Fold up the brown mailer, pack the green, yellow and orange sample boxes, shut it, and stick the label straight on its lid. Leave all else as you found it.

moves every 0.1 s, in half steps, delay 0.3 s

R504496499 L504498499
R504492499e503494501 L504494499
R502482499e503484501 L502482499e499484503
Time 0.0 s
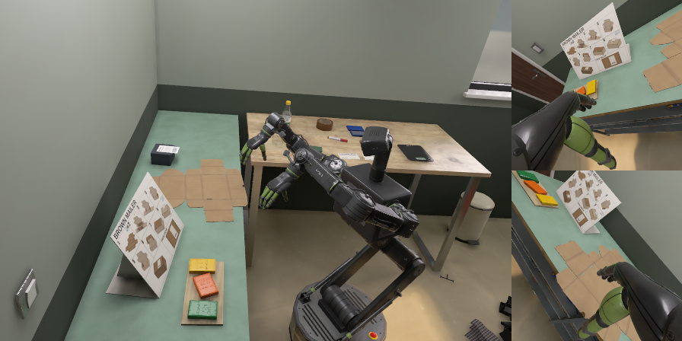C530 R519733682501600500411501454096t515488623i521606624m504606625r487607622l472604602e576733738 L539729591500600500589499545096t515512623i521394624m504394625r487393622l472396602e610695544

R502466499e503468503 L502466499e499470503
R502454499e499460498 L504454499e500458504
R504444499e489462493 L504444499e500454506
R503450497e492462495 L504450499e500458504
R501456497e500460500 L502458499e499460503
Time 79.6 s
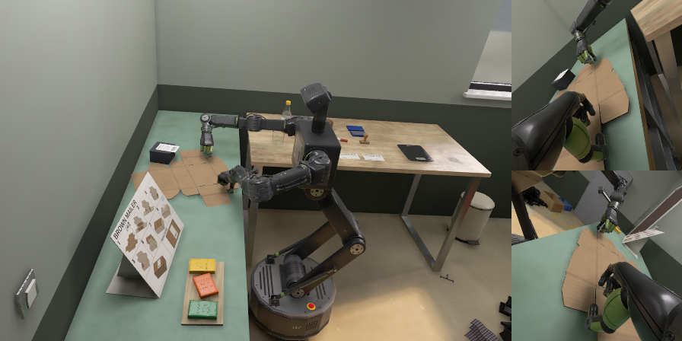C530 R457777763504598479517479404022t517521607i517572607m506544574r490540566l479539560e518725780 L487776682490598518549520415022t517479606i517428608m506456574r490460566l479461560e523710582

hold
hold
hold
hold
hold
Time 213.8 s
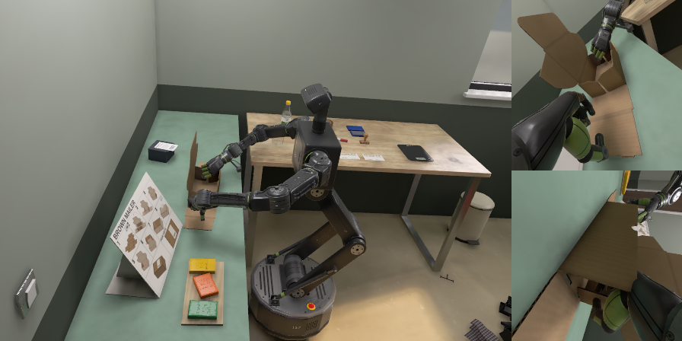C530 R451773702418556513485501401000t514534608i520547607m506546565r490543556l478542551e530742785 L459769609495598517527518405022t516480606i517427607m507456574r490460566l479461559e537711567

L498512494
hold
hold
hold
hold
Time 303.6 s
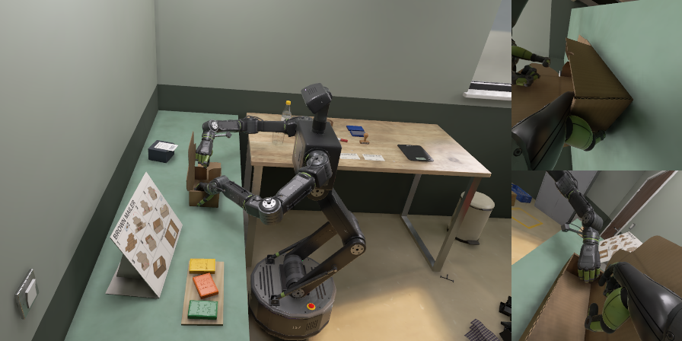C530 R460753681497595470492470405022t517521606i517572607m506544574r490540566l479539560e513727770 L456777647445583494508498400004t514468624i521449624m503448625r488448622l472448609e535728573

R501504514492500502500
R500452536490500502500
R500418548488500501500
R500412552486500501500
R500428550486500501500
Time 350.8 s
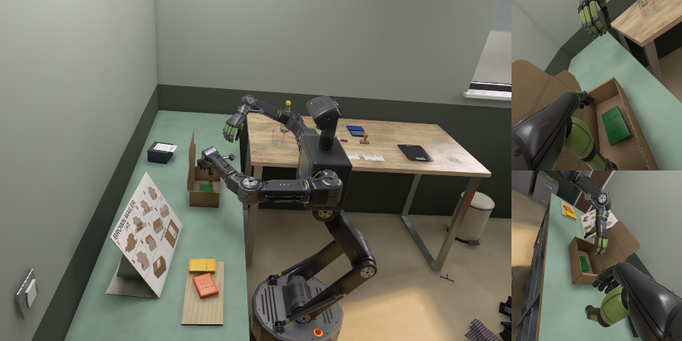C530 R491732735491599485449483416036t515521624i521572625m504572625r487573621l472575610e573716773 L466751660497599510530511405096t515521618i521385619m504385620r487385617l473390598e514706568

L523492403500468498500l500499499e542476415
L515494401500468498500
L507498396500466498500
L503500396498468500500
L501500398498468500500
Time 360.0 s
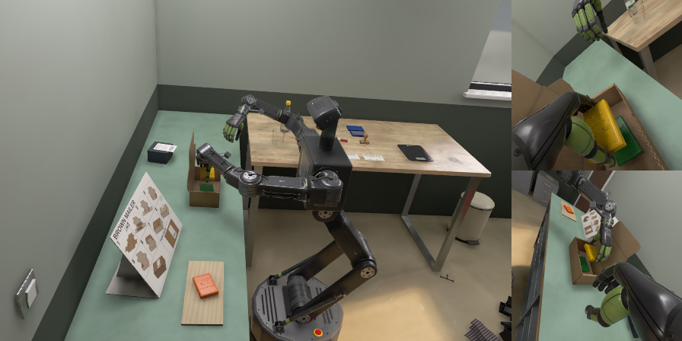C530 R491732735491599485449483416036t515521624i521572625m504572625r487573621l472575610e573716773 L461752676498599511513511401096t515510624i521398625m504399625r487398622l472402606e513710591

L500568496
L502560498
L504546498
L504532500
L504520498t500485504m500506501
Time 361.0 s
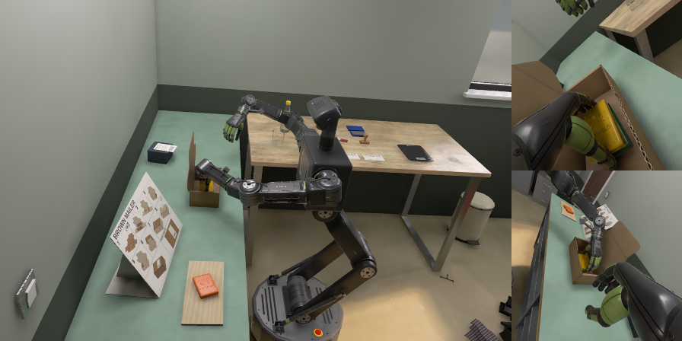C530 R491732735491599485449483416036t515521624i521572625m504572625r487573621l472575610e573716773 L461772676498599511513511402096t515513623i521399625m504399626r487399622l472402606e514721593

Lt499500500i500501500m500501500r500501500
Lt500503499i500498500m500498500r500498500l500498499
Lt500505498i500498500m500496500r500498500l500497498
Lt500507497i500491496m500490497r500490497l500494496
Lt500509494i500489494m500490495r500489496l500489493
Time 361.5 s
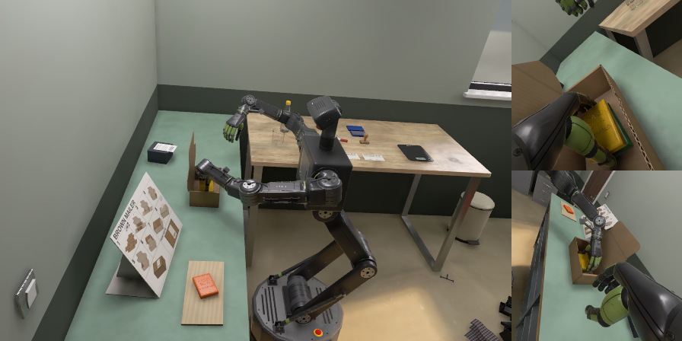C530 R491732735491599485449483416036t515521624i521572625m504572625r487573621l472575610e573715773 L461772676498599511513511402096t515512623i521398625m504398626r487398622l472402606e514722593

Lt500505497i500489494m500492496
Lt500501499i500492496
Lt501498501
Li501497498l499499499
Lt502499500
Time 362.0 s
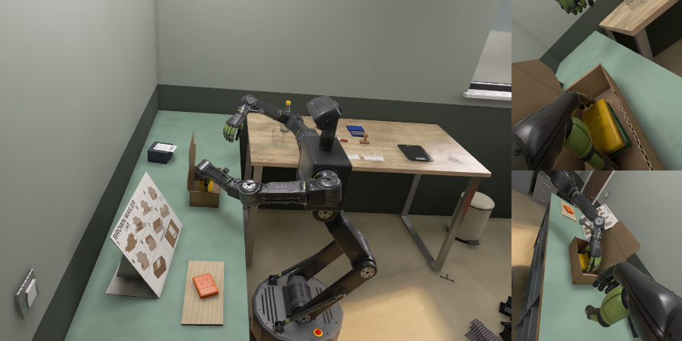C530 R491732735491599485449483416036t515521624i521572625m504572625r487573621l472575610e573716773 L461773676498599511513511402096t515522618i521388622m503387621r487387618l472391599e514722593

Lt499500500
Lt499500500
hold
hold
hold
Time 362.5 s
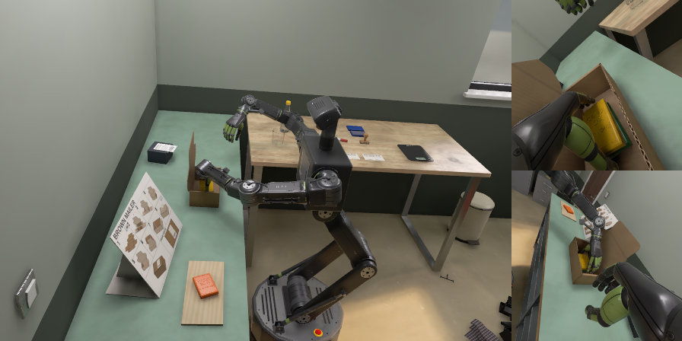C530 R491732735491599485449483416036t515521624i521572625m504572625r487573621l472575610e573716773 L461773676498599511513511402096t515519619i521389622m503387621r487386618l472389597e514722593

L502494498
L502492498
L502478498e496482506
L504452498
L504434496
L506436494
L509442493500498500500
L509444491
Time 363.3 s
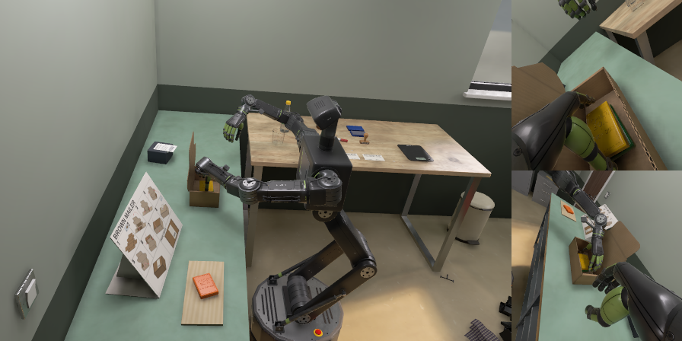C530 R491732735491599485449483416036t515521624i521572625m504572625r487573621l472575610e573716773 L461766676498599511513511402096t515519619i521389622m503387621r487386618l472389597e513716591

L507452492500498500500
L504474494
hold
hold
hold
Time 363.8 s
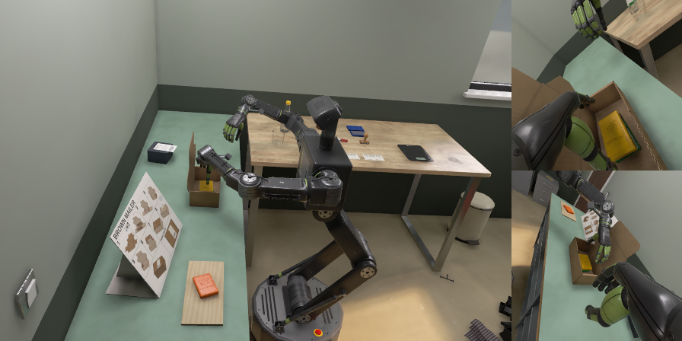C530 R491732735491599485449483416036t515521624i521572625m504572625r487573621l472575610e573716773 L462752675498599511515511402096t515519619i521389622m503387621r487386618l472389597e513710588

L515494457500486500500t500502499i500496497m501498499r500498499l500498499e500488442
L528490416500472500500i500496497e506472382
L533488394502466500500i500496497
L535490396502466500500i500496497
L533488402500468500500i500496497
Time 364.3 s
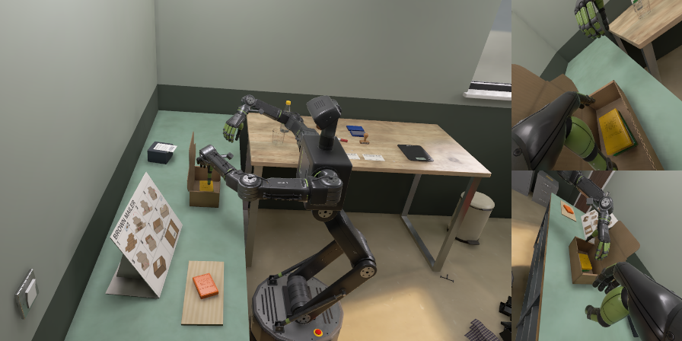C530 R491732736491598485449483416036t515521624i521572625m504572625r487573621l472575610e573716773 L464751666497599510525511404096t515521619i521389622m504385621r487385617l471387596e513707575

L531490404500470498500i500496497
L525494401500478498500i500496497e542484415
L517496397500488498500i500496497e545492421
L509498394i500496497e549502425
L507498394i500497497
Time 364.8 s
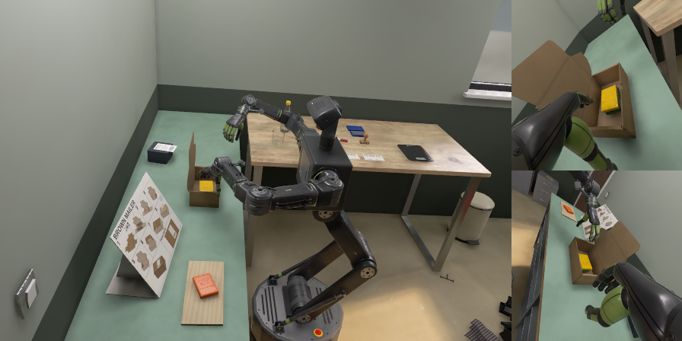C530 R491732735491598485449483416036t515521624i521572625m504572625r487573621l472575610e573716772 L472749642494599510549512414096t515521618i521389622m504385620r487384617l471387596e520702551

L507498396498504500500i500497497
L507500396i500497497
L505500398500504498500i501496497
L505498396i501496497e553506456
L505500396500502500500i501496497
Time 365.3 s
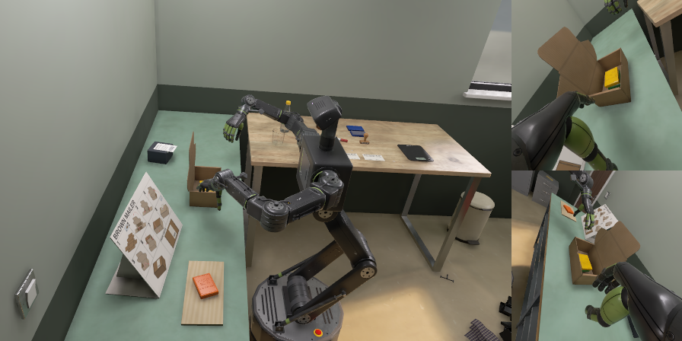C530 R491732735491599485449483416036t515521624i521572625m504572625r487573621l472575610e573716772 L474749610494599509551511415096t515521618i520389622m504385620r487384617l471387596e537704528

L505498396500504500500i500496497
L505500396i500496497
L505500396500504500500i500496497
L505500396i500496497e538502479
L505500396498502500500i500496497e531498484
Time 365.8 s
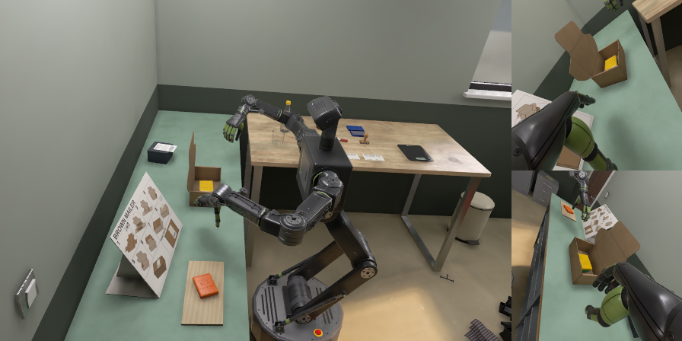C530 R491732735491599485449483416036t515521624i521572625m504572625r487573621l472575610e573716773 L475749585494599510549512413096t515521618i521389622m504385620r487384617l471387596e549706518

L505498396498504500500i500496497e525500488
L507500398i500496497e519504491
L507500396500502500500i500496497e513502493
L505500396500502500500i500496497
L505500396500504500500i501496497
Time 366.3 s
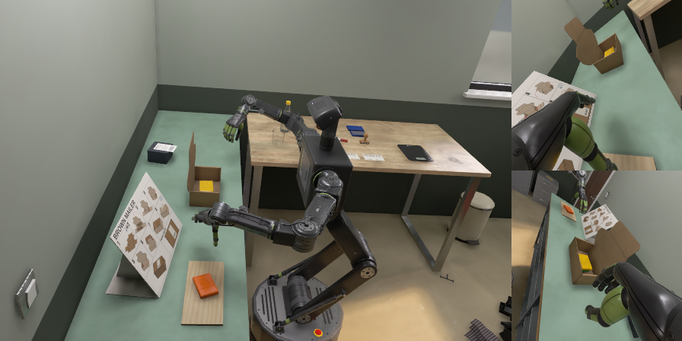C530 R491732735491599485449483416036t515521624i521572625m504572625r487573621l472575610e573716772 L476750554494599510546511412096t515521618i521389622m504385620r487384617l471387596e560708512

L505500398i501496497
L505498400498502500500i501496497
L504506406498504498500i500496497
L504540440i500496497
L501572478i500496497e489516507
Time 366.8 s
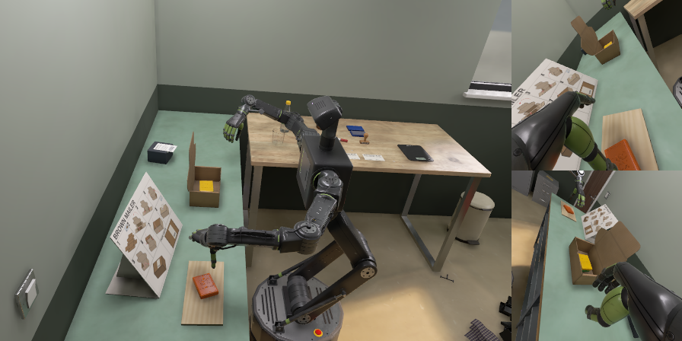C530 R491732735491599485449483416036t515521624i521572625m504572625r487573621l472575610e573716772 L477750526495599510544512411096t515521618i521389622m504385620r487384617l471387596e559708513

L500554496i500496497e498512504
L502516500i500496497
Li500496497
Li500497497
Li500497497
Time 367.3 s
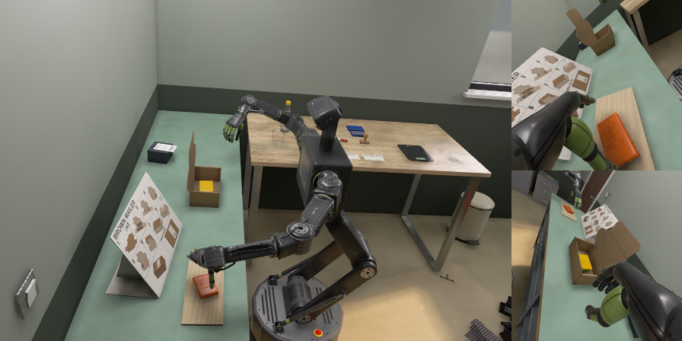C530 R491732735491599486449483416036t515521624i521572625m504572625r487573621l472575610e573716773 L477761518496599510542511410096t515521618i521389622m504385620r487384617l471387596e556711515

Li500497497
L500498500i501496497
L500498502i501496497
Li501496497
Li500496497
Li500496497
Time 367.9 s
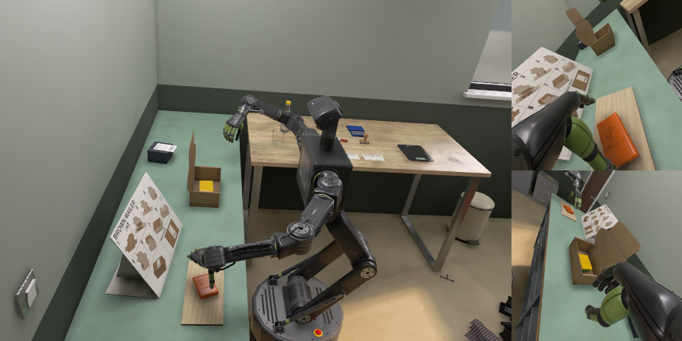C530 R491732735491599485449483416036t515521624i521572625m504572625r487573621l472575610e573716773 L477761518496599510542511410096t515521618i521389622m504385620r487384617l471387596e556711515

Li500496497
L502510496i500496497
L503538488500498502500i500496497
L503558484i500496497
L503558490500498500500i500496497
L502544498i500496497
L502530500i500496497
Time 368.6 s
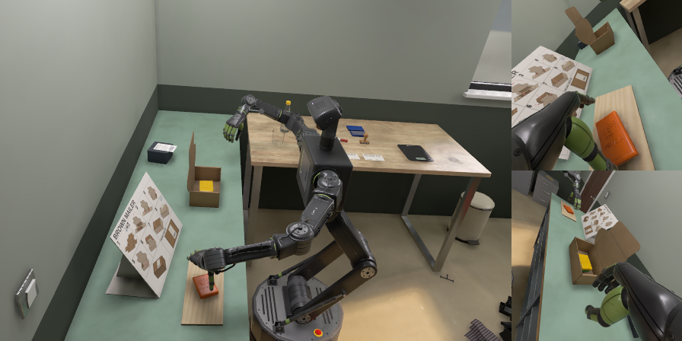C530 R491732735491599485449483416036t515521624i521572625m504572625r487573621l472575610e573716773 L477767516495599510543511410096t515521618i521389622m504385620r487384617l471387596e555715515

L502516500i501496497
Li501496497
Li501496497
Li500496497
Li500496497
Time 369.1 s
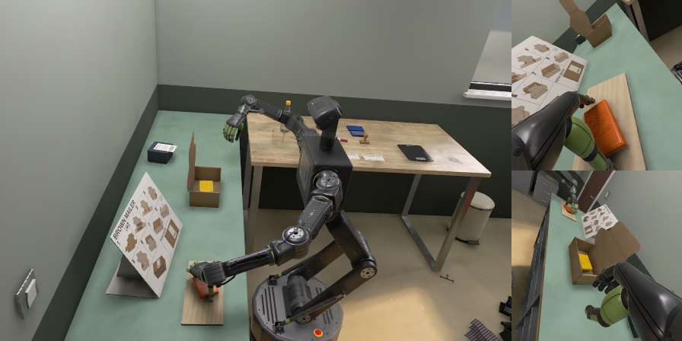C530 R491732735491599485449483416036t515521624i521572625m504572625r487573621l472575610e573716772 L477776516495599510544511411096t515521618i521389622m504385620r487384617l471387596e554718516

Lt500493503i500510503m500506503r500506503l500505503
hold
Lt500494503r500506503l500504503
Lt500496502i500498499m500505502r500505503l500505504
Lt499500500m500504502r500504502
Lt500501499m500504502r500504501l500505503
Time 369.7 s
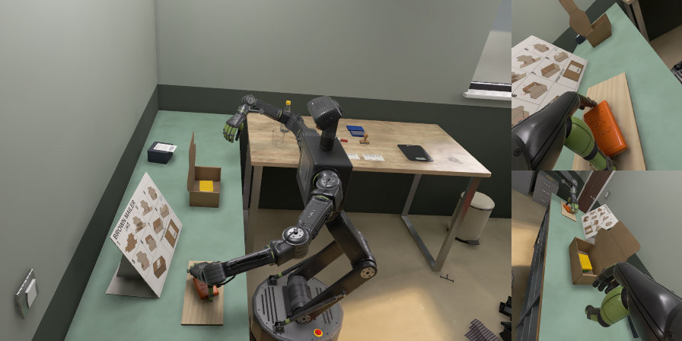C530 R491732735491599485449483416036t515521624i521572625m504572625r487573621l472575610e573716772 L477776516495599509544511411096t515517620i521401626m504390623r487390620l472392599e554718516

Lm500503501r500505500l500504502
Lm500505500r500505500
Lm500505500r500505500l501500500
Lm500505500r500506500l500499499
Lm500506500r500505500
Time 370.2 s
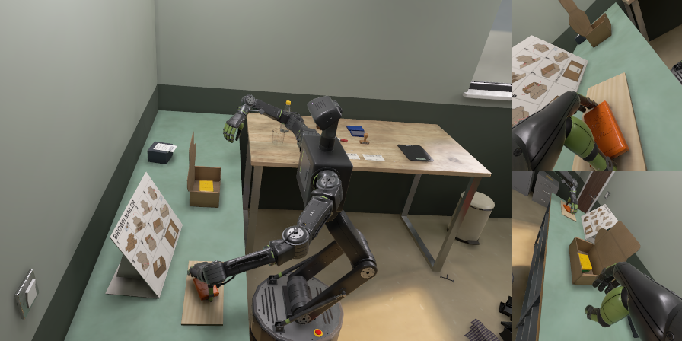C530 R491732735491599485449483416036t515521624i521572625m504572625r487573621l472575610e573716773 L477776516495599509544511411096t515518620i521401626m504396625r487397621l472399604e554718516

Lm500505500r500506500
Lm500505500r500506500l500495497
Lm500505500r500506500
Lm500505500r500501500
Lm500505500
